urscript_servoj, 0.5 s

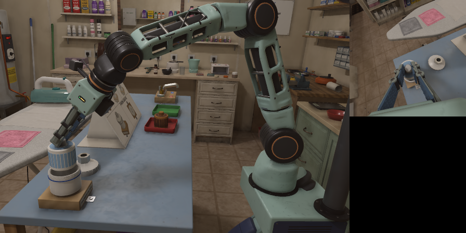R joints 9 15 31 96 -42 45 -122, 639 80 1050, 60 -17 -78, -27 -96 1, 23. Torso joints 237. Base. Camera 387 727 1329, -5 -95 -32, -100 4 3
servoj([0.1616, 0.2695, 0.5376, 1.6710, -0.7385, 0.7836, -2.1369])
rq_move(212)
set_torso([0.237])
set_base([0.000, 0.000, 0.0000])

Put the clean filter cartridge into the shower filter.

servoj([0.1279, 0.3054, 0.4963, 1.7521, -0.8349, 0.6960, -2.0215])
rq_move(255)
